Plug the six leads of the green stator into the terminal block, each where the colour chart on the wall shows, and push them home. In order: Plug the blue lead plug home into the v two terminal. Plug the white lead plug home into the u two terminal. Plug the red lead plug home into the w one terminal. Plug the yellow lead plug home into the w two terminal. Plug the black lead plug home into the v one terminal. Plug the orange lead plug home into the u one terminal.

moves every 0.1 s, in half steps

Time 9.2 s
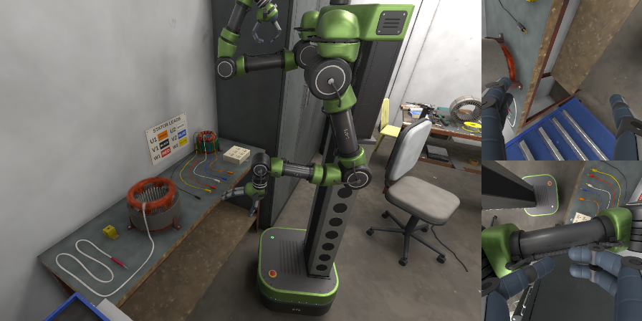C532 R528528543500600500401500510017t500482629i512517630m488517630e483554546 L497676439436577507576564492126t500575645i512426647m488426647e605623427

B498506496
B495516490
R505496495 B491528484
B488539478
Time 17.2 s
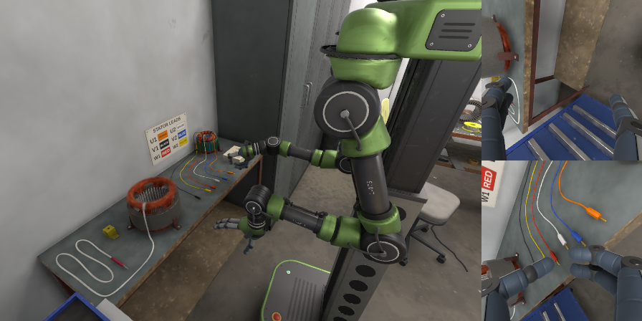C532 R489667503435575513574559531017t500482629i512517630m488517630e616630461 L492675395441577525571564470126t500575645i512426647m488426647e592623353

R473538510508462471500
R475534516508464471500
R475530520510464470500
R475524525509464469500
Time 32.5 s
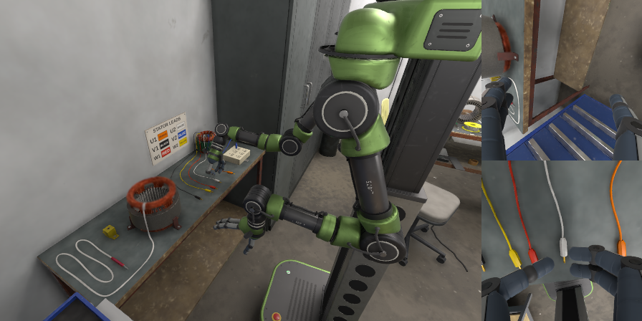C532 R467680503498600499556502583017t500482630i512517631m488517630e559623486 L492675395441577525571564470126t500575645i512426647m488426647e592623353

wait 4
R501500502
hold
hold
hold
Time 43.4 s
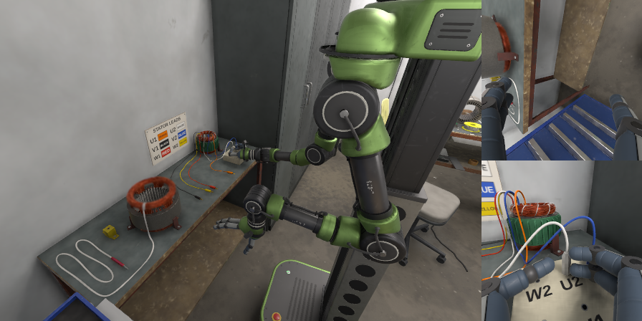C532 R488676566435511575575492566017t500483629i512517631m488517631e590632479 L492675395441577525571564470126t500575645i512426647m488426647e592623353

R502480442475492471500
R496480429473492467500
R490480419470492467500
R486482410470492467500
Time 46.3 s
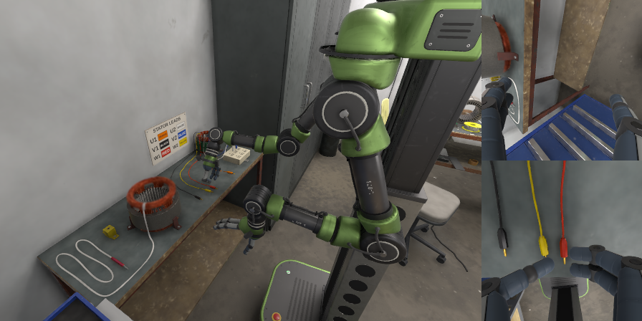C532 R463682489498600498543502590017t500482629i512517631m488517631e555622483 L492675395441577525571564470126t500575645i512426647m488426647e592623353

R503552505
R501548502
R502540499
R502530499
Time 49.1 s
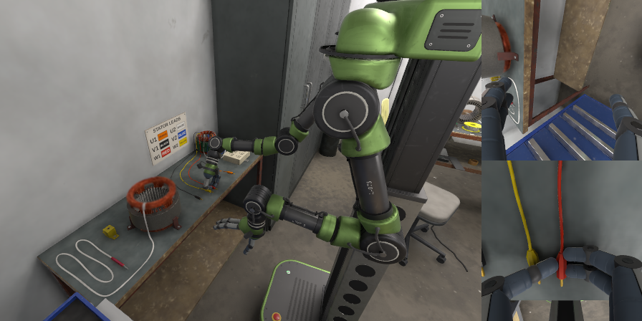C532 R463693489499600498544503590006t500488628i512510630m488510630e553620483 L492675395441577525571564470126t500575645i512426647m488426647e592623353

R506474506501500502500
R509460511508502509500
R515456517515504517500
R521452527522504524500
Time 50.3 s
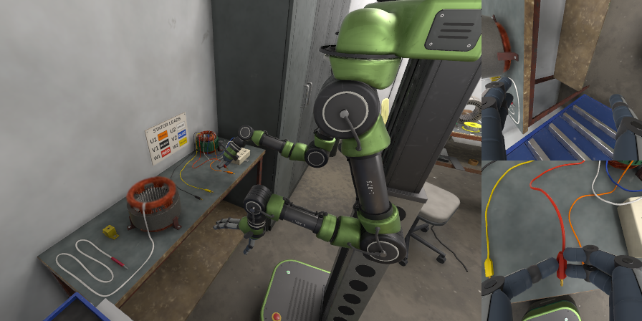C532 R477672515459584535554492584006t500488628i512511630m488511630e588632475 L492675395441577525571564470126t500575645i512426647m488426647e592623353

R559474600530508533500
R560478601532508532500
R560484601532508532500
R558488601530508533500
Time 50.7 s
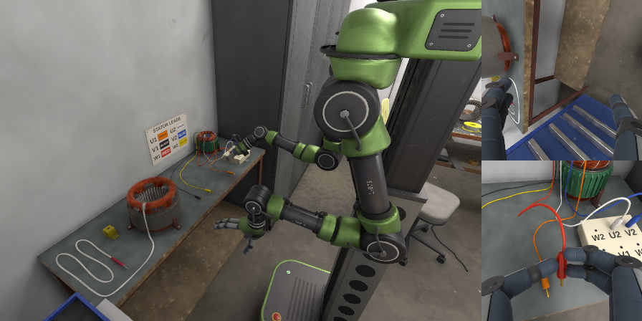C532 R487668533446567551560489579006t500488628i512511630m488511630e599632470 L492675395441577525571564470126t500575645i512426647m488426647e592623353

R555492600530508533500
R550496596530508533500
R546500594530510533500
R543504589530510533500
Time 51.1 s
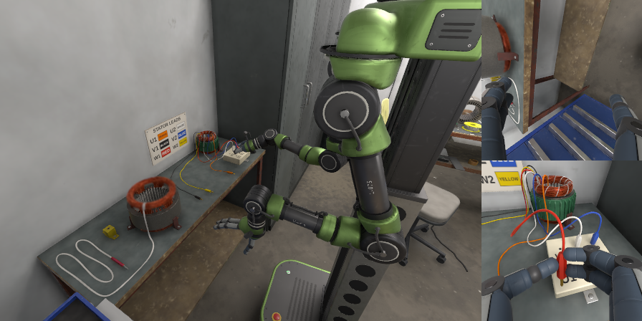C532 R496667551437545563566488574006t500488628i512511630m488511630e602632466 L492675395441577525571564470126t500575645i512426647m488426647e592623353

R537506583529508531500
R530510575531508530500
R525514567531508530500
R518516555528508530500
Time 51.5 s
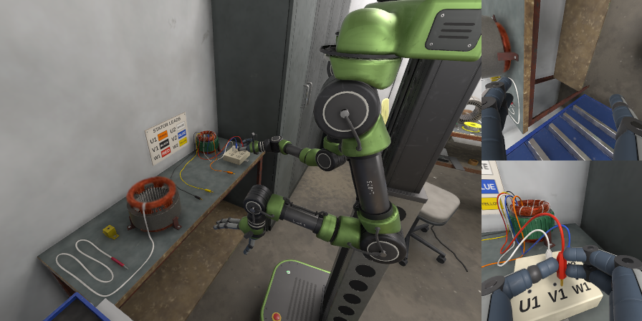C532 R501668565434520572572489569006t500488628i512511630m488511630e599632469 L492675395441577525571564470126t500575645i512426647m488426647e592623353

R512516542524508527500t500507497m500493496
R505516530516506518500
R499518522511504510500
R497510514
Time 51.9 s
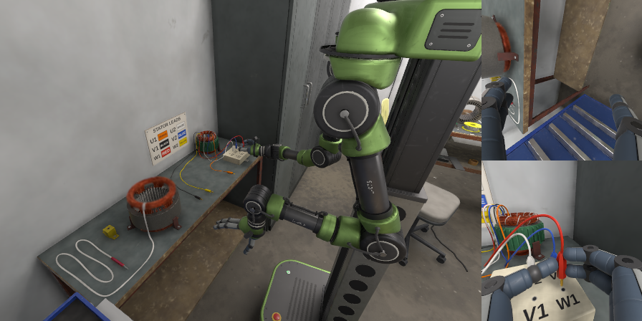C532 R503671572435503576575491565006t500488628i512510630m488510630e595632475 L492675395441577525571564470126t500575645i512426647m488426647e592623353

hold
hold
hold
R502504496
R504508495497500499500
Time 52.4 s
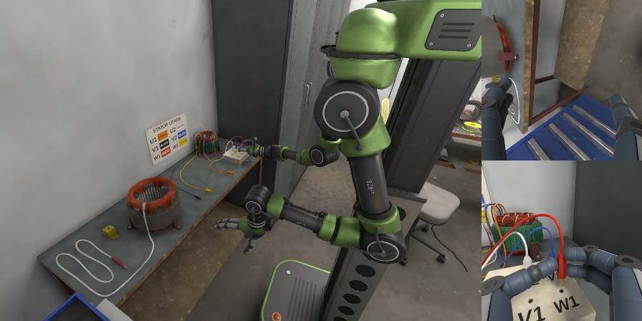C532 R502672573435502576576491565006t500488629i512510630m488510630e594632476 L492675395441577525571564470126t500575645i512426647m488426647e592623353

R502512496
R503512498
R502514499
R502514499
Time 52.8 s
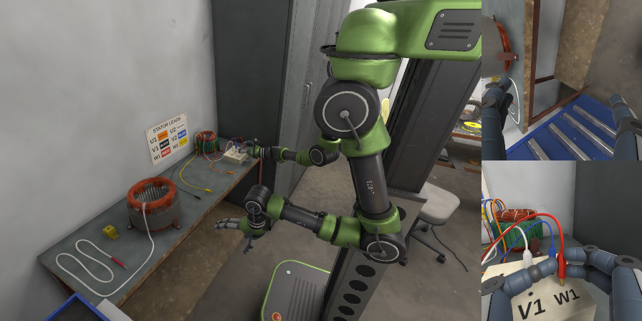C532 R503674572435503576576491565006t500488629i512510630m488510630e594632476 L492675395441577525571564470126t500575645i512426647m488426647e592623353

hold
hold
hold
R502510499t500510494i500492495m500492495
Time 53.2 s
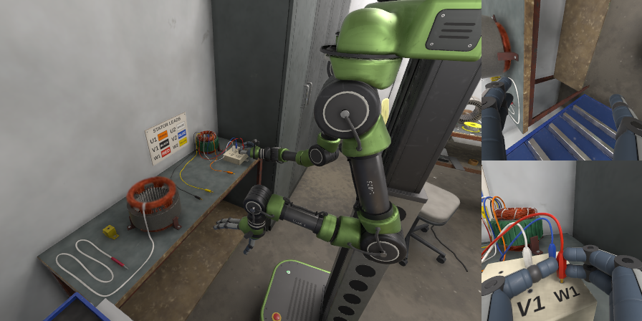C532 R503675572435503576576491565006t500488629i512510630m488510630e593632477 L492675395441577525571564470126t500575645i512426647m488426647e592623353

R502516499t500516489i500487492m500487492
R502520499t500518487i500485491m500485491
R502520499t500518486
R502524499
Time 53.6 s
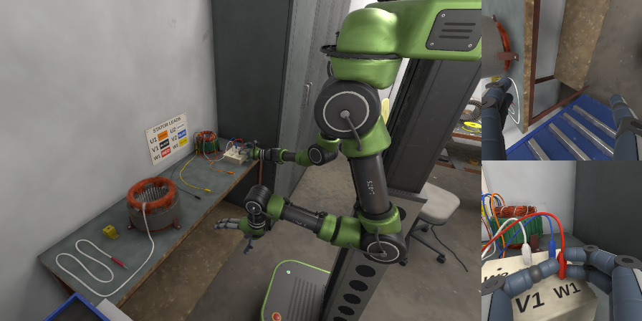C532 R502677573435503576576491565004t500489627i512511630m488510630e592632478 L492675395441577525571564470126t500575645i512426647m488426647e592623353

R502526499
R502520499t500517488
R502520499
hold
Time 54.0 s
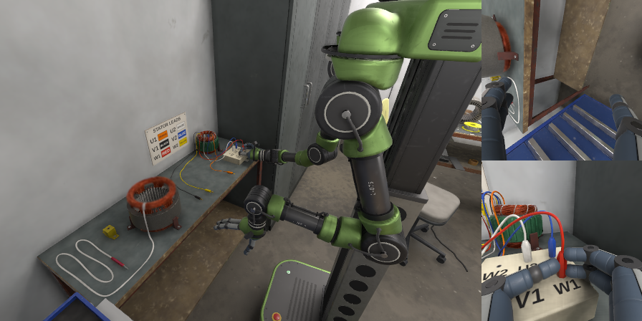C532 R503678572435502576576491565004t500490627i512511630m488510630e592632479 L493675395441577525571564471126t500575645i512426647m488426647e592623353

hold
R502512499
R502502499
R500498500
R500496500
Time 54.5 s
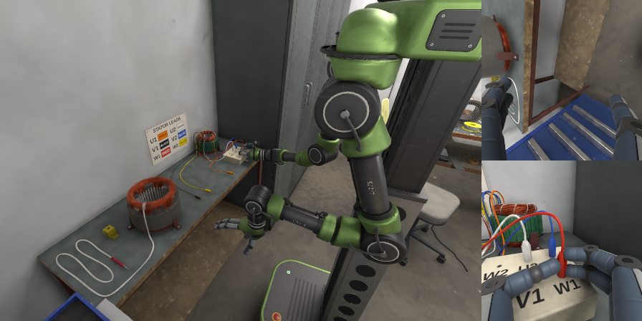C532 R503678572435503576576491565003t500490626i512511630m488510630e593632478 L492675395441577525571564470126t500575645i512426647m488426647e592623353

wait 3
Rt500514490i500487492m500486492
Rt500506496i500494496m500494496
Rt500496502i500503500m500503500
Rt500492503i500506501m500507501
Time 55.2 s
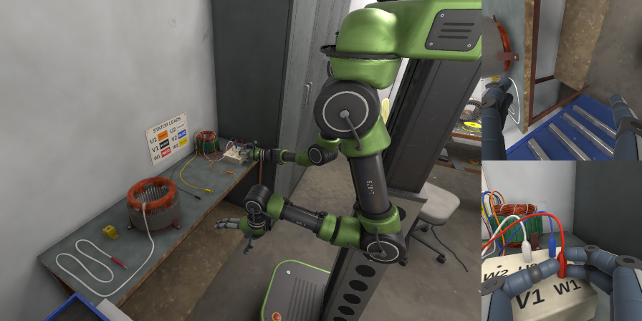C532 R503677572435503576576491565007t500488627i512512630m488512630e593632478 L492675395441577525571564470126t500575645i512426647m488426647e592623353

Rt500492503i500507501m500507501
Rt500492503
Rt500497501i500502500m500502500
Rt500499500
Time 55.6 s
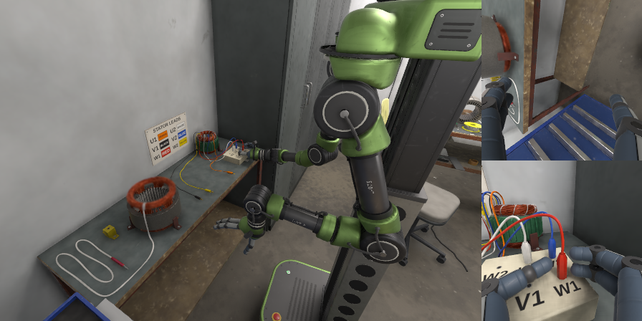C532 R502677573435503576576491565020t500480630i512517631m488517631e593632478 L492675395441577525571564470126t500575645i512426647m488426647e592623353

R504496495499500498500t500501500
R506494487497500495500
R507490477492498491500t500501500
R504486465487496482500
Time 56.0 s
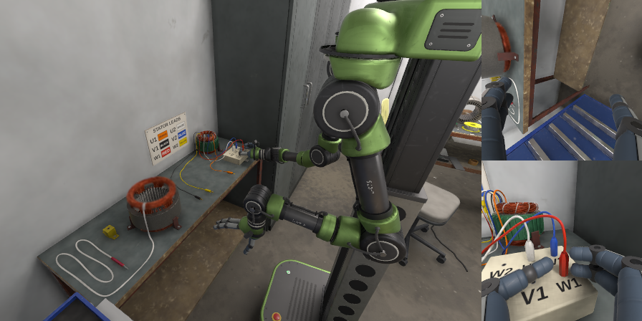C532 R503677570435508576575490566019t500481630i512517631m488517631e594632475 L492675395441577525571564470126t500575645i512426647m488426647e592623353

R497482450481492477500
R490480435475492471500
R479478421473492467500
R469480409472492466500
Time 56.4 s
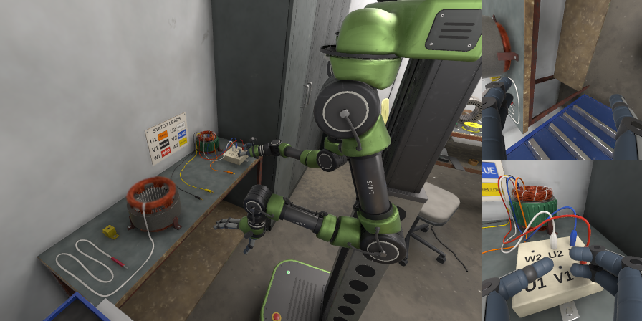C532 R500674558435531569569487571019t500481630i512517631m488517631e600632467 L492675395441577525571564470126t500575645i512426647m488426647e592623353

R461480399472492466500
R454484392471492464500
R448484386471492464500
R444488384470492467500
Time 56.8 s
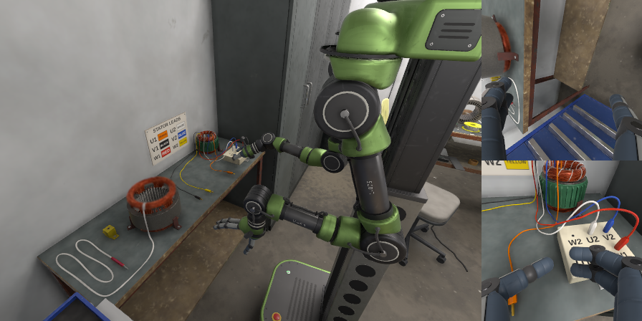C532 R492672538441556558562486577019t500481630i512517631m488517631e603632465 L492675395441577525571564470126t500575645i512426647m488426647e592623353

R442490383471492469500
R437492384471490469500
R436494385472490466500
R434496386472490466500
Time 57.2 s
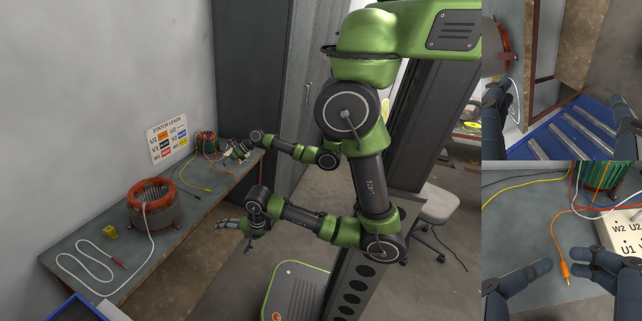C532 R481671517451575544555487582019t500481630i512517631m488517631e598632471 L492675395441577525571564470126t500575645i512426647m488426647e592623353

R432500387470492467500
R432502390470492467500
R433506396469490465500
R435508404469490465500
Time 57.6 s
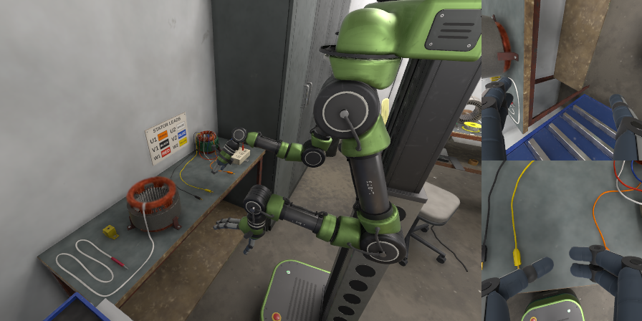C532 R469672498467590528548491587019t500481630i512517631m488517631e581631475 L492675395441577525571564470126t500575645i512426647m488426647e592623353

R440512415469490465500
R446518425469490465500
R456522440470490467500
R464524457473492467500
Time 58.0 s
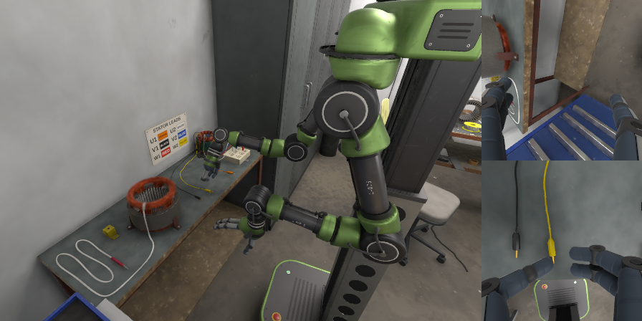C532 R460676485486599509542497591019t500481630i512517631m488517631e562625478 L492676395441577525571564470126t500575645i512426647m488426647e592623353

R474524474476492473500
R484522486482494478500
R492518495487496487500
hold
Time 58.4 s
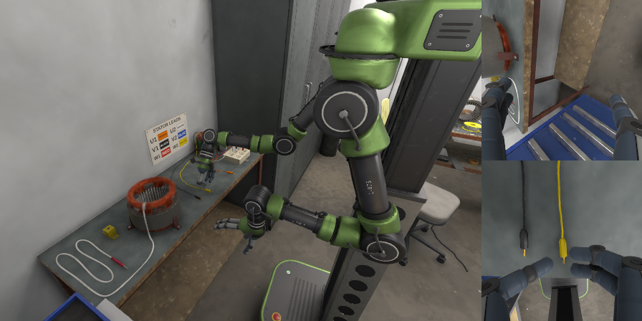C532 R457680482499600498539502592019t500481630i512517631m488517631e550619481 L492676395441577525571564470126t500575645i512426647m488426647e592623353

hold
hold
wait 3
R501500502
hold
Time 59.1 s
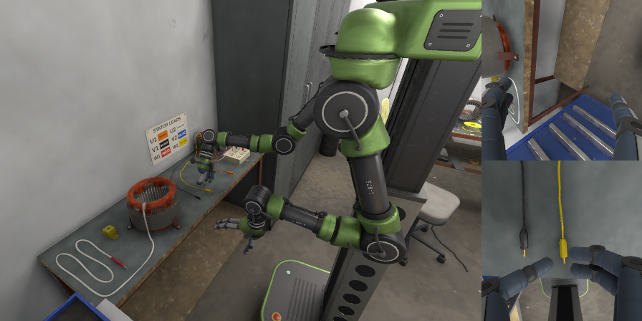C532 R457680482499600498539502592019t500481630i512517631m488517631e549618481 L492676395441577525571564470126t500575645i512426647m488426647e592623353

hold
R503498501
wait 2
R504518500
R506538499
R506550499
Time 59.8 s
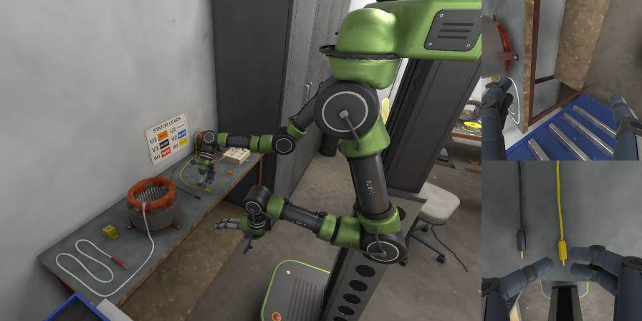C532 R458683482499600498539502592019t500481630i512517631m488517631e549618481 L492675395441577525571564470126t500575645i512426647m488426647e592623353

R504548500
R503538501
R503530501
R500520500
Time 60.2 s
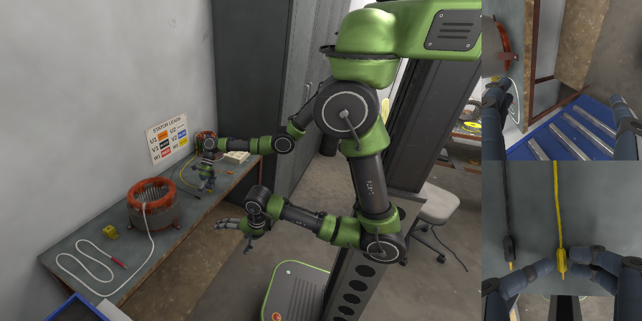C532 R458691482499600498539502592019t500481630i512517631m488517631e548618482 L492675395441577525571564470126t500575645i512426647m488426647e592623353

R502514499
hold
hold
R503502501
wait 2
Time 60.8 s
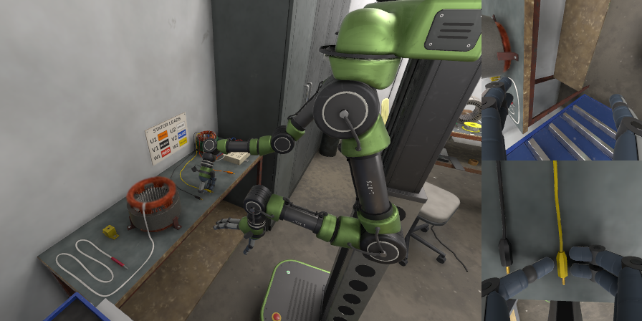C532 R458693482499600498539502592018t500482629i512517631m488517631e547617482 L492675395441577525571564470126t500575645i512426647m488426647e592623353

Rt500504500i500496500m500496500
Rt500505500i500495500m500495500
Ri500495500m500495500
Rt500505500i500495500m500495500
Rt500504501i500495500m500495500
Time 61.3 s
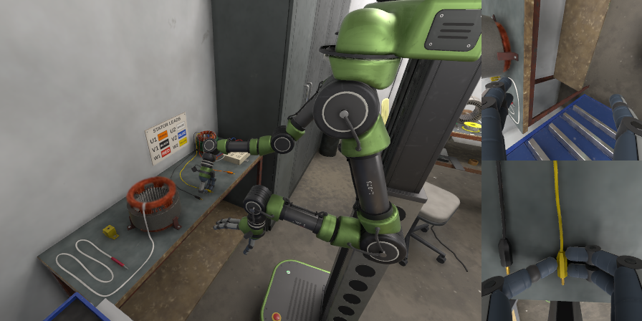C532 R458693482499600498539502592009t500486629i512513631m488513631e547617482 L492676395441577525571564470126t500575645i512426647m488426647e592623353

Rt500500501i500500499m500499499
Rt500503498i500498498m500497498
Rt500507495i500495496m500495496
Rt500509494i500493496m500493496
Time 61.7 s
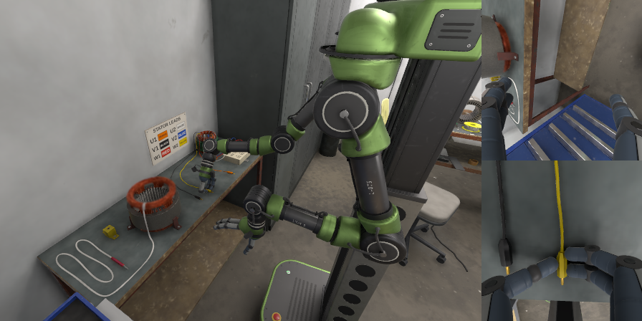C532 R458693482499600498539502592008t500487629i512512630m488512631e547617482 L492675395441577525571564470126t500575645i512426647m488426647e592623353

hold
Ri500493497
hold
hold
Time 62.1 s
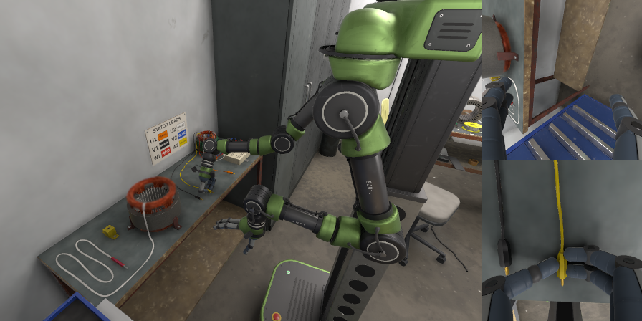C532 R458693482499600498539502592006t500488628i512511630m488511630e547617482 L492675395441577525571564470126t500575645i512426647m488426647e592623353

R503486501
R505472504501500502500
R506460510506502510500
R511456517513504518500
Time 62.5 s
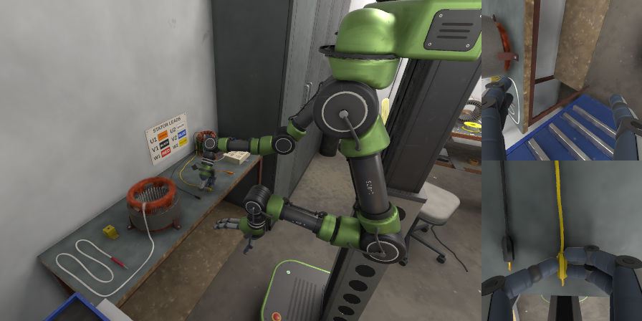C532 R458689483497600499539502592006t500488628i512511630m488511630e550619481 L492676395441577525571564470126t500575645i512426647m488426647e592623353

R516452525520508525500
R520448537525510529500
R527448547527510533500
R530452557528508534500
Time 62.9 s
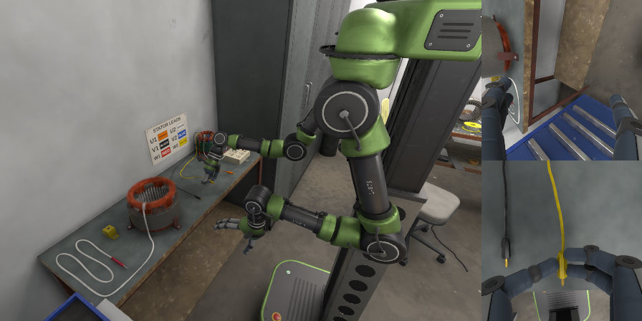C532 R461681489481597513544497590006t500488628i512511630m488511630e563626479 L492675395441577525571564470126t500575645i512426647m488426647e592623353

R532456567528508534500
R535460575528510534500
R536464581528510534500
R539468586530510533500
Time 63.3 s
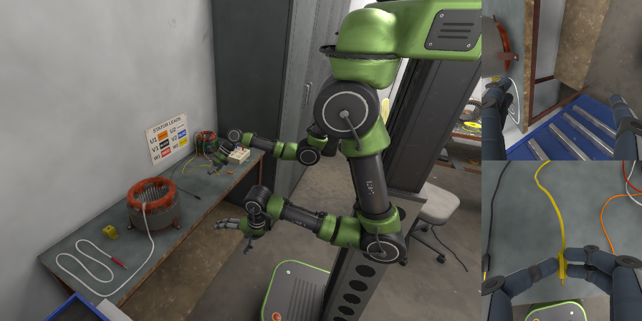C532 R466673502463588530550492586006t500488628i512511630m488511630e578630476 L492675395441577525571564470126t500575645i512426647m488426647e592623353

R539472589530510533500
R540476591528510534500
R539480593528510534500
R538484596528508534500
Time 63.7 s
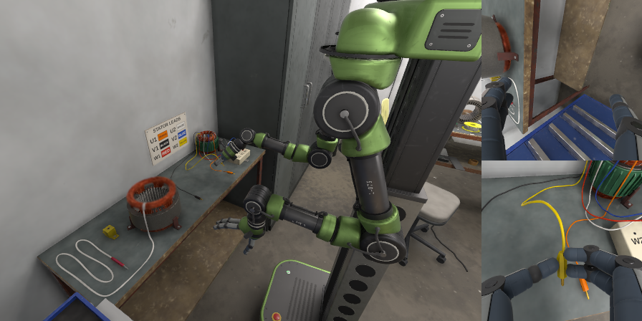C532 R472669519448572546557489581006t500488628i512511630m488511630e590632474 L492675395441577525571564470126t500575645i512426647m488426647e592623353

R536488596530508533500
R535492594530510533500
R534496589528510534500
R531498589528510534500
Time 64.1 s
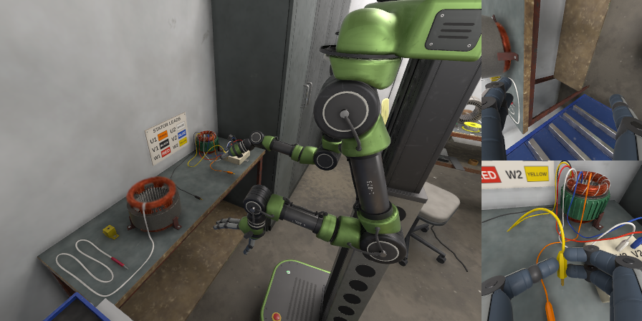C532 R478666536438551560564488576006t500488628i512511630m488511630e597632471 L492675395441577525571564470126t500575645i512426647m488426647e592623353

R528504584528510534500
R522508578530510533500
R518512571530510533500
R516516563529510531500
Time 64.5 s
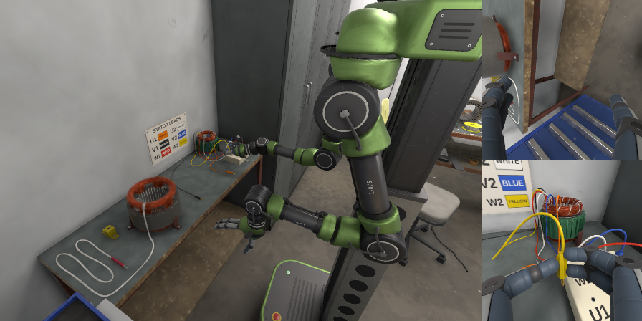C532 R481667551434526570570489570006t500488628i512511630m488511630e597632471 L492675395441577525571564470126t500575645i512426647m488426647e592623353

R511518552525510529500
R506516541523508526500
R500516531516506518500
R498514523510504513500
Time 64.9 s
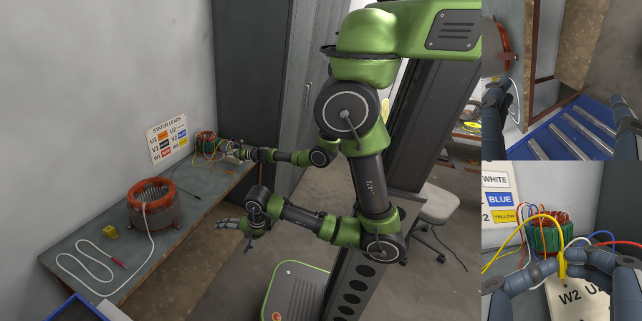C532 R483670559435506576575492565006t500488628i512511630m488511630e592632476 L492675395441577525571564470126t500575645i512426647m488426647e592623353

R497510514
hold
hold
hold
hold
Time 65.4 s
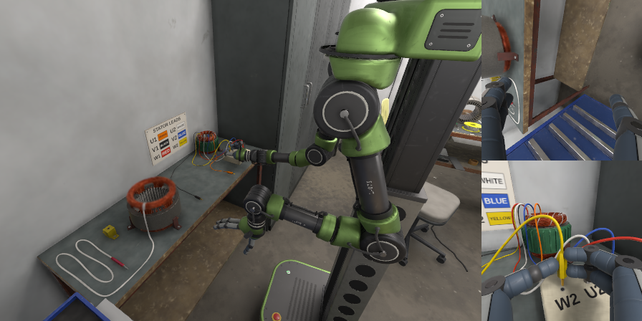C532 R482672561435503576576493565006t500488628i512511630m488511630e589632478 L492675395441577525571564470126t500575645i512426647m488426647e592623353

hold
hold
R501498497
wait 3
R503502501
R504506500
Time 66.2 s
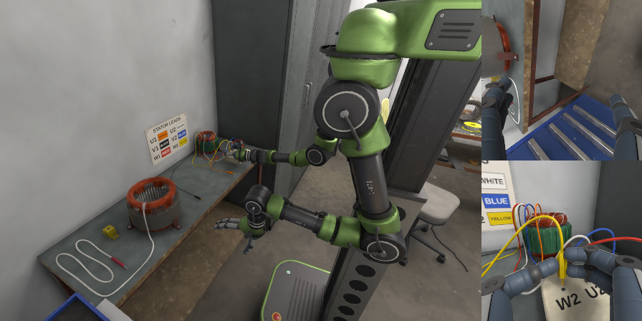C532 R482672561435503576576493565006t500488628i512511630m488511630e589632478 L492675395441577525571564470126t500575645i512426647m488426647e592623353

R503510501
R502512499
R502512499
R502512499
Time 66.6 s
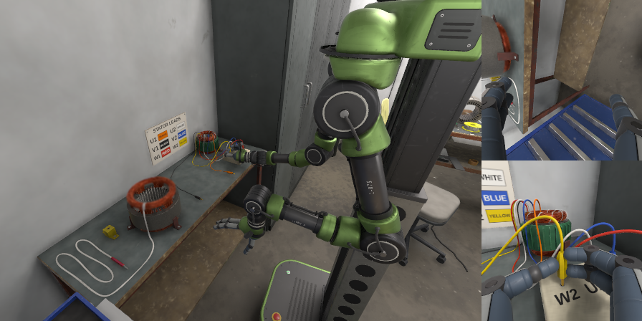C532 R482674561436503576576493564006t500488628i512511630m488511630e589632478 L492675395441577525571564470126t500575645i512426647m488426647e592623353

R502508499
hold
R502502499
hold
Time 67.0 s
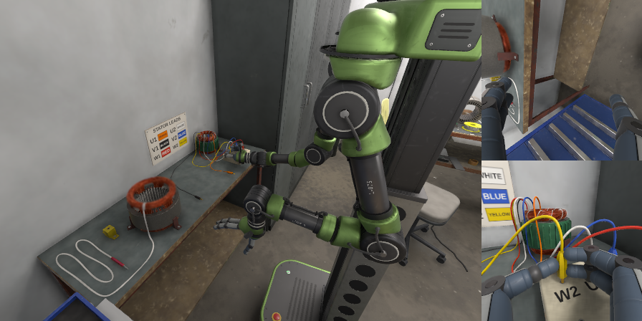C532 R482675561435503576576493565006t500488628i512511630m488511630e588632479 L492675395441577525571564470126t500575645i512426647m488426647e592623353

hold
R502508499t500513491i500490494m500489494
R502514499t500518487i500485492m500485492
R502520499i500485491m500485491
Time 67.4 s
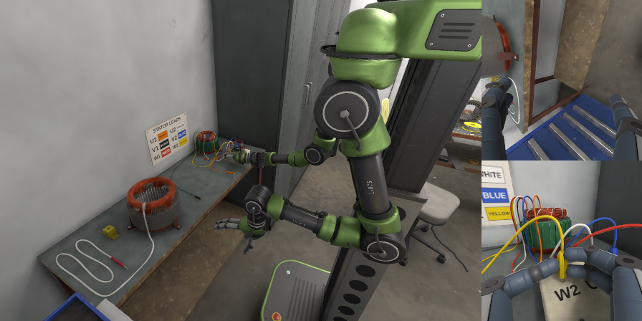C532 R482676561435503576576493565005t500489627i512511630m488511630e588632479 L492675395441577525571564470126t500575645i512426647m488426647e592623353

R502520499t500517487
R503522498m500485491
R503524498
R502520499
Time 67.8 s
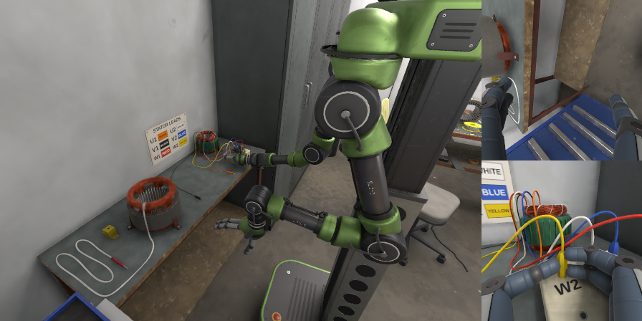C532 R482678561435503576576493565004t500490627i512511630m488511630e586631480 L492675395441577525571564471126t500575645i512426647m488426647e592623353

hold
hold
hold
R503510501
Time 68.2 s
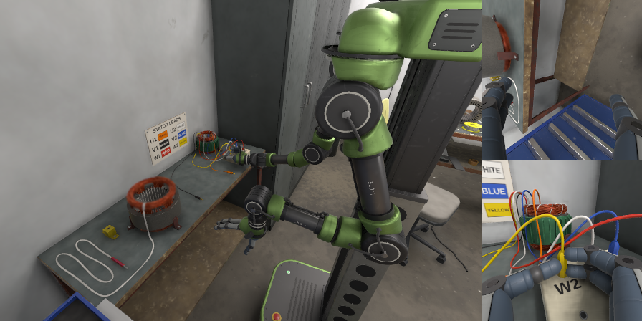C532 R482678561435503576576493565003t500491625i512511630m488511630e586631481 L493675395441577525571564471126t500575645i512426647m488426647e592623353

R503502501
R503496501
R502494499
R502494499
